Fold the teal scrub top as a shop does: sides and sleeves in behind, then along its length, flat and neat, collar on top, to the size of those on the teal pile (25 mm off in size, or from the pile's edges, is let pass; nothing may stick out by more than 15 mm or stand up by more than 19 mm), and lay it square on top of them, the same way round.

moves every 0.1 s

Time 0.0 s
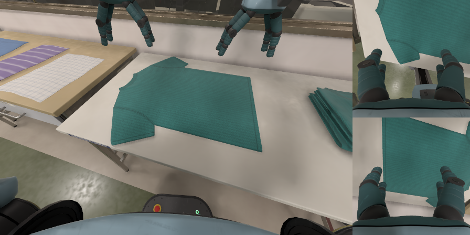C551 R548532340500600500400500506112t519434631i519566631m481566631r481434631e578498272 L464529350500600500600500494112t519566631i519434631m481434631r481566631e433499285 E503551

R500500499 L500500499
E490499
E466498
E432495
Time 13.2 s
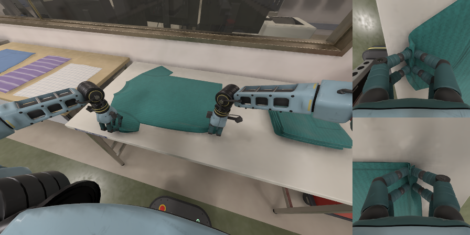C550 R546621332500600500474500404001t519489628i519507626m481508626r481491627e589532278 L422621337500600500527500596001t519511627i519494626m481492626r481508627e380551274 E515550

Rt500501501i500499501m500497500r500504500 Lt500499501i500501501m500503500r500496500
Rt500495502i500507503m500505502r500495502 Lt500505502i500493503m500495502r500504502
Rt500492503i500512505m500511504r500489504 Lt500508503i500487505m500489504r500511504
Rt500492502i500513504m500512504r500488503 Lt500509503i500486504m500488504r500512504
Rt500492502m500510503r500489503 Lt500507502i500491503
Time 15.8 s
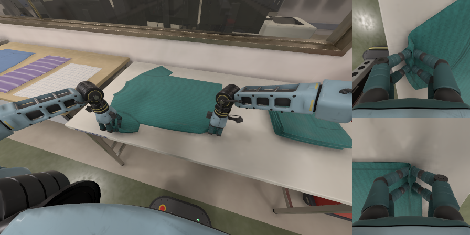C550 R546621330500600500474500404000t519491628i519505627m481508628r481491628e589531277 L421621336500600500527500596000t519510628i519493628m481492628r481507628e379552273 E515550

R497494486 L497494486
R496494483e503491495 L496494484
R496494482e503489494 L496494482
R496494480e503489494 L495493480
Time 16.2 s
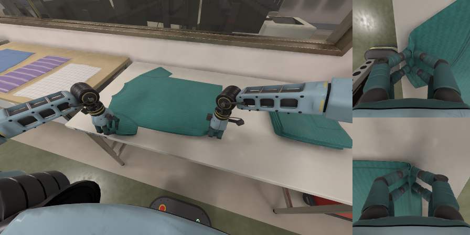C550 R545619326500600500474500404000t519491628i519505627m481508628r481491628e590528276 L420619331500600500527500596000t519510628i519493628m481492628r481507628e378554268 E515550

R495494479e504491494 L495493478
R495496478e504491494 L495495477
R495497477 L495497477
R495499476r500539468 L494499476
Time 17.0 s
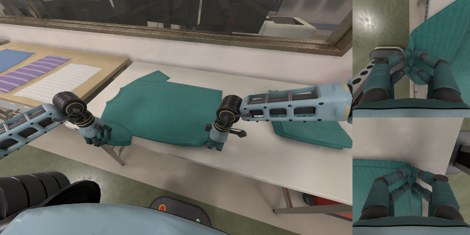C550 R541618312501600500474500404000t519491628i519506627m481508628r481491628e593522272 L417618317500600500527500596000t519510628i519493628m481492628r481507628e376561252 E515550

R494500476 L494499476
R494500476 L494499476
R495500477 L495499477
R495499478 L495500478
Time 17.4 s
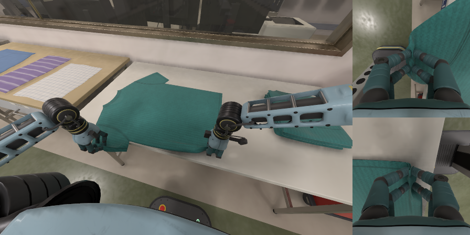C550 R539618305501600500474500404000t519491628i519506627m481508628r481491628e593520271 L414618310500600500527500596000t519510628i519493628m481492628r481507628e377563243 E515550

R496499480 L495500480
R496500481 L496499481
R497500483 L496499483
R497500485 L497499485
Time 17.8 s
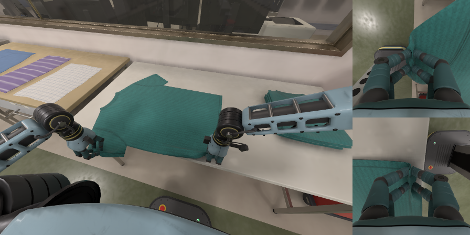C550 R537618298501600500474500404000t519491628i519506627m481508628r481491628e593519270 L413618303500600500527500596000t519510628i519493628m481492628r481507628e378563236 E515550

R497499488 L497500488
R498500491 L499499492
hold
L500499497
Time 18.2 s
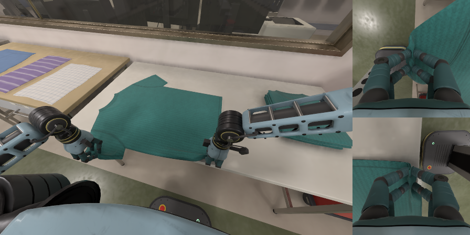C550 R537618296500600500474500404000t519491628i519506627m481508628r481491628e593518270 L412618301500600500527500596000t519510628i519493628m481492628r481507628e379563232 E515550

hold
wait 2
R501497499499500501500 L501494499
R501496500 L501488500
R501494500498500501500 L501483501
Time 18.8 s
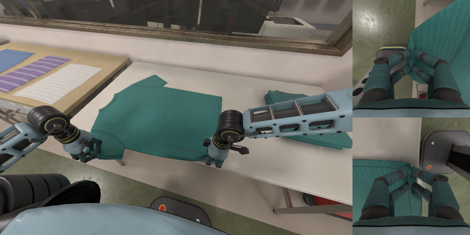C550 R537617296500600499474499404000t519491628i519506627m481508628r481491628e593518269 L412616301500600500527500596000t519510628i519493628m481492628r481507628e379563232 E515550

R501493500497500501500 L501481502499500501500e498502509
R501493501497500501500 L502480503
R501493501496500501500 L502478505e496496514
R501493502496500501500 L503477506499499500500e494488514
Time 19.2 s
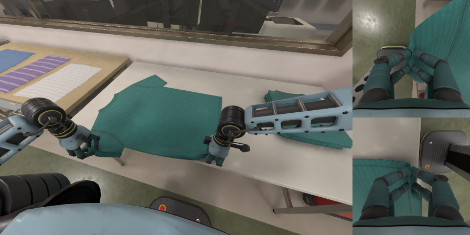C550 R537615296499600496474496404000t519491628i519506627m481508628r481491628e595519269 L412610302499600499527501596000t519510628i519493628m481492628r481507628e379563235 E515550

R501492502496500501500 L503477508499500500500
R502492503496500501500 L504477510
R502491504496500501500 L504476512498500500500e494486523
R502492504496500502500 L505476514
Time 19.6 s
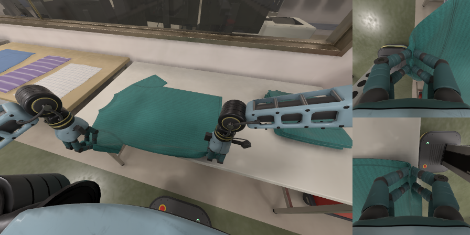C550 R537613297498600491474491404000t519491628i519506627m481508628r481491628e595520269 L413602305499600498526502596000t519510628i519493628m481492628r481507628e377559241 E515550

R502492505496500502500 L505477516
R503493505496500502500 L507477519499500501500
R503493506496500501500 L507478521499500501500
R503493507496500501500 L508478524
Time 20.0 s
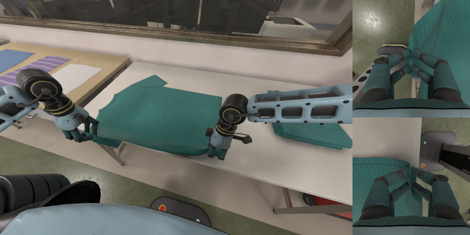C550 R538611299496599486474486405000t519491628i519506627m481508628r481491628e596521269 L415595311499600496526504596000t519510628i519493628m481492628r481507628e376556250 E515550

R503493508495500501500 L508480526499500500500
R503493509495500501500 L509481528499500500500
R504494509495500501500t500525484 L510482530499500500500
R504495510495500501500 L510484532499500501500
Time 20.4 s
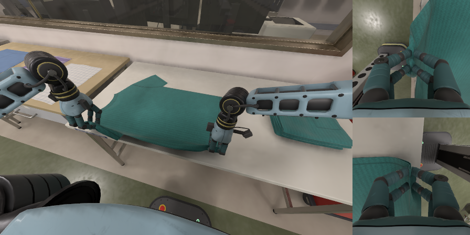C550 R538608302495598481474480406000t519491628i519506627m481508628r481491628e596522270 L417589320499600494526506596000t519510628i519493628m481492628r481507628e376552262 E515550

R504496511495500502500 L511486533499500501500
R504496511495500502500m500462469 L511489535499500501500
R504497511496500502500 L512490536
R505498512496500501500 L512493537499500500500
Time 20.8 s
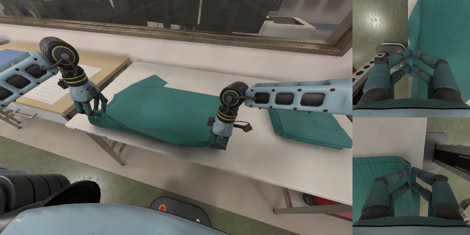C550 R539607306493597475474474407000t519491628i519506627m481508628r481491628e595525271 L421585332498600492526508596000t519510628i519493628m481492628r481507628e380548274 E515550

R505498512495500501500 L512495537
R505500512495500501500 L512498538499500501500
R504500512495500502500 L512500538e521489534
R504501512495500502500 L512503538500500501500e522488532
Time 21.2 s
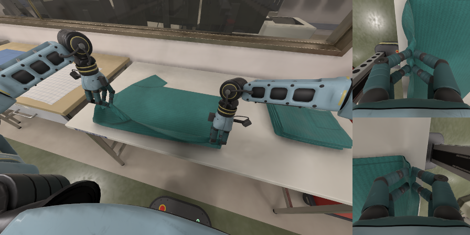C550 R541607310492595470475469408000t519491628i519506627m481508628r481491628e594527273 L424585344498599490526510596000t519510628i519493628m481492628r481507628e386545286 E515550

R505502512495500502500e491508509 L511505538500500501500e524490530
R505503511495500501500m500462468 L510507537
R504504511496500501500 L510509536500500500500
R504504511496500501500 L510513533499500500500
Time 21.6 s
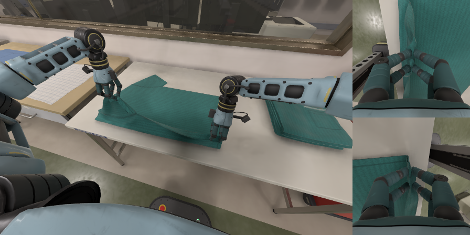C550 R542608314490593464475463410000t519491628i519506627m481508628r481491628e591530276 L428587357497599489526511596000t519510628i519493628m481492628r481507628e393542296 E515550

R504505510496500501500 L510514532
R504505509495500501500 L510517530499500501500
R503506509495500502500 L509518529
R503506508495500501500 L508520526500500501500
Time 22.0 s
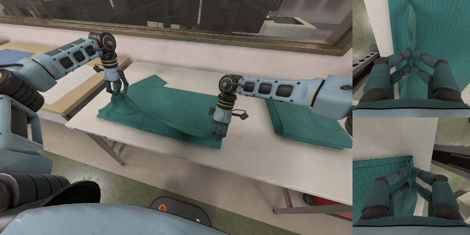C550 R543609317489591459476458413000t519491628i519506627m481508628r481491628e588533278 L431592367497599487526513596000t519510628i519493628m481492628r481507628e402542304 E515550

R503507507496500501500 L507520524
R503507506496500501500 L506521522500500501500
R503507506496500501500 L506522520
R502508505496500501500 L506522517499500501500
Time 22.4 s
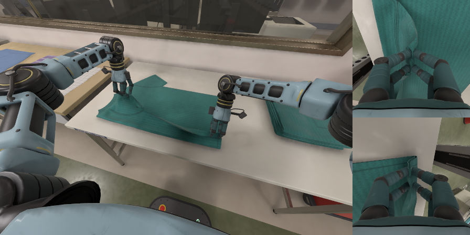C550 R544612320488588455476453415000t519491628i519506627m481508628r481491628e585537281 L433599375496599486526514596000t519510628i519493628m481491628r481507628e410544309 E515550

R502508505496500501500 L505523515
R502508503496500501500 L504522512
R502507503496500501500 L504522510
R502507502497500501500 L503521508500500500500
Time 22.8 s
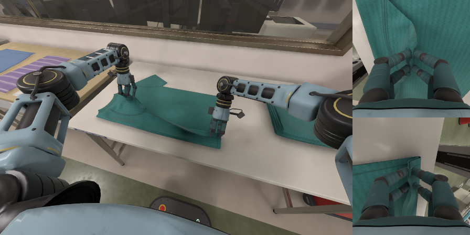C550 R544614321487586450477448417000t519491628i519506627m481508628r481491628e582541283 L434606380496599485526516595000t519510628i519493628m481491628r481507628e418548313 E515550

R501507501497500501500 L503521506
R501507501497500501500 L502521504499500501500
R501507500497500501500 L502520503
R501506500497500501500 L501518501
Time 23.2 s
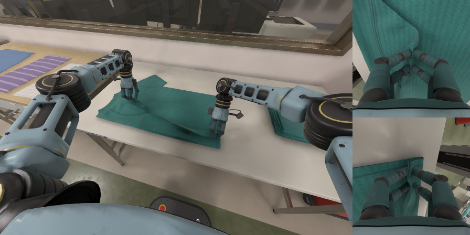C550 R544617322486584447478445419000t519491628i519506627m481508628r481491628e580545284 L435613382496599484526517595000t519510628i519493628m481491628r481507628e423551315 E515550

R501506499497499501500 L501516500
L501511499
L501506499500500500500
hold
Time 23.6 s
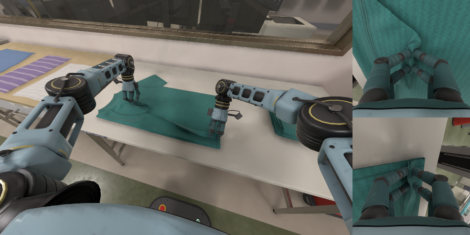C550 R544618322485582445479443421000t519491628i519506627m481508628r481492628e578547284 L435618382495599484526517595000t519510628i519493628m481491628r481507628e425553316 E515550

Ri500465470
hold
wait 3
L501499497
R501499498
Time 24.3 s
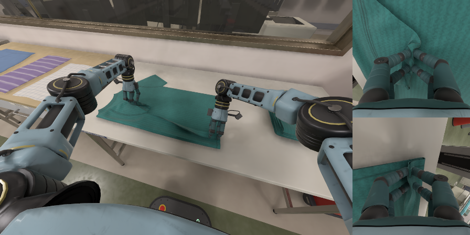C550 R544618322485582445479443421000t519491628i519506627m481508628r481492628e578547284 L435618382495599483526517595000t519510628i519493628m481491628r481507628e426554316 E515550

hold
L500498497
hold
hold
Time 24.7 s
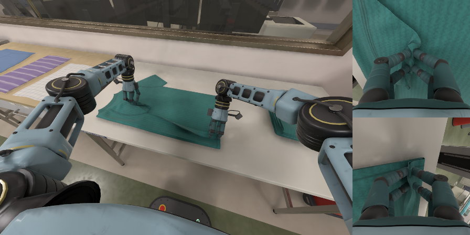C550 R545618322485582445479443421000t519491628i519506627m481508628r481492628e578547284 L435618382495599483526517595000t519510628i519493628m481491628r481507628e425554316 E515550

hold
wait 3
R501499500502500500500i500465471m500462469r500538469 L501499499501500500500t500474484i500535472m500537470r500463470
R501498501504500499500t500523486i500468475m500465473r500535473 L501499500502500499500t500477486i500532476m500535474r500466474
R501498502506500499500t500519490i500473481m500470479r500530480 L502498501503500499500t500481490i500527482m500529481r500472481
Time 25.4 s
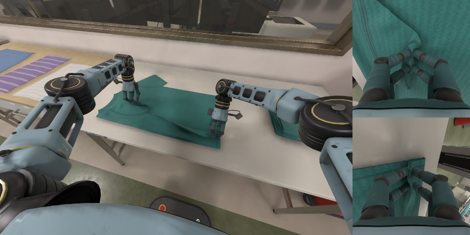C550 R545618322486583446479444420000t519491628i519506627m481508628r481491628e579546284 L435618382496599484526517595000t519510628i519493628m481491629r481507628e425553316 E515550

R501498501508501498500t500517492i500475484m500472482r500528483 L501498501504500499500t500483492i500524485m500526484r500474484
R502498502508501498500t500512495i500482490m500479488r500521489 L502498501504500499500t500488495i500517491m500519490r500481490
R502498502508500498500t500501500i500498499m500496498r500504498 L502498501504500499500t500499500i500502499m500504498r500497498
R502498502508500498500t500492502i500510503m500508502r500492502 L501498501504500499500t500507502i500490503m500492502r500509502
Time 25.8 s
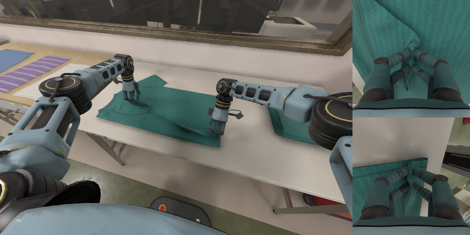C550 R545618324488588454477453415001t519490629i519507628m481509629r481491629e582543283 L435618383497599488526512596002t519510629i519492628m481491629r481508629e422553315 E515550

R501498502508500498500t500488503i500515504m500513503r500488503 L501498501504500499500t500511502i500486503m500488502r500513502
R501498502507500498500t500488503i500516503m500515503r500486503 L501498501504500499500t500512502i500484503m500486503r500515503
R501498502507500498500t500492501i500511501m500510501r500490501 L501498501504500499500t500507501i500490501m500491501r500510501
R502498502507500498500 L502499501504500499500t500504501m500494501
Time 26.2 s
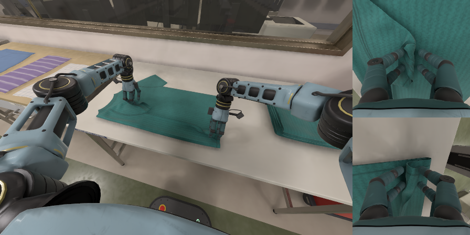C550 R545617325490592462476460411029t519477631i519523631m481522631r481478631e584540282 L436617385498600493526507596028t519522631i519478631m481479631r481522631e420553314 E515550

R502498502508500498500t500496500i500504500m500504500r500496500 L502499501504500499500t500504500i500496500m500495500r500505500
R502498502508500498500t500497500r500497500 L502498501504500499500
R501498502508500498500t500496500i500504500m500505500r500495500 L501498502504500499500t500505500i500495500m500495500r500505500
R502498502508500498500 L501498502504500499500
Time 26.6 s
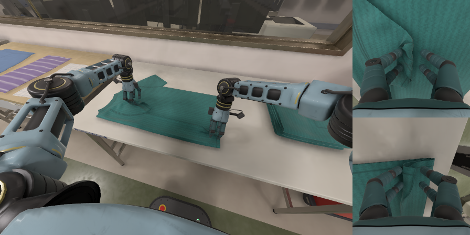C550 R546617326492595470475469408036t519474631i519526631m481526631r481474631e586537281 L436617386499600497526503597036t519526631i519474631m481474631r481526631e418552313 E515550

R501498502507500499500 L501499501504500499500
R501499501505500499500t500499500r500499500 L501499500
hold
hold
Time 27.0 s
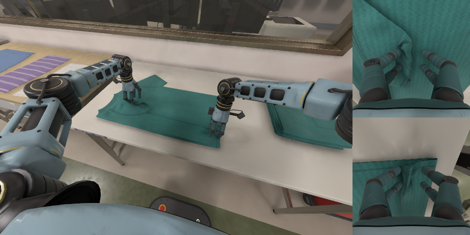C550 R546617327493597475475474407039t519472631i519528631m481528631r481472631e587535280 L436617386500600500526500597039t519528631i519472631m481472631r481528631e416552313 E515550

L501499499
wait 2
R501500501505500499500 L500499499505500499500
R502501504510500498500 L500499499509500498500
R503502506513500497500 L500499500513500497500
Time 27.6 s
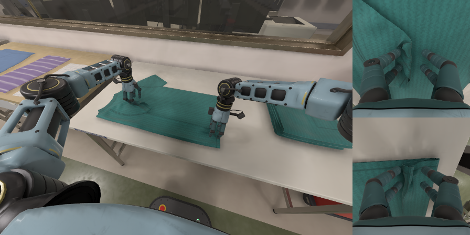C550 R546617328494598479474478406039t519472631i519528631m481528631r481472631e587534279 L436617386501600504526496597039t519528631i519472631m481472631r481528631e413552311 E515550

R503502506515500496500 L500499499514500496500
R503502507515500496500e501486495 L500499500514500496500
R503502508515500496500 L500499501513500496500
R503501509511500497500 L502499505510500497500
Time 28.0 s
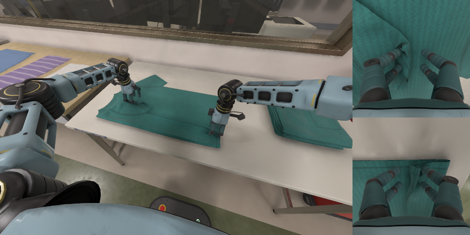C550 R547618331499600495474495404039t519472631i519528631m481528631r481472631e589530277 L436617387504598519525481595040t519528631i519472631m481472631r481528631e405552306 E515550

R503500510 L503499511
R504500511504500499500 L505499515503500498500
R504500511 L506499517502500499500
R504500511502500500500 L506499517
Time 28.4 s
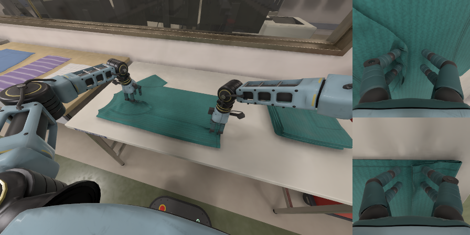C550 R548618335500600501474501404039t519472631i519528631m481528631r481472631e588529277 L437617392507597524525475594040t519528631i519472631m481472631r481528631e407553307 E515550

R504499511 L506498517502500500500
R504499511502500500500 L505499517502500500500
R504500511 L505499517503500500500
R504500511502500499500 L505499517
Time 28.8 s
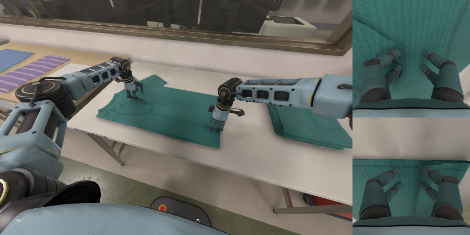C550 R549618339501600503474503404039t519472631i519528631m481528631r481472631e587531278 L439617398507596526525473593040t519528631i519472631m481472631r481528631e413553311 E515550

R504500511 L506499517502500500500
R503499511502500499500 L506499517502500500500
R504498511502500500500 L506497517502500500500
R504490510 L505490514
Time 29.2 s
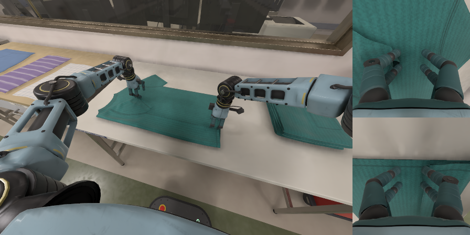C550 R550618343501600504474505404039t519472631i519528631m481528631r481472631e585532279 L440617404507596527525472593039t519528631i519472631m481472631r481528631e420554314 E515550

R504482509 L504482510
R503475509 L504476507501500500500
R503472509 L503473505
R503471509 L503473505
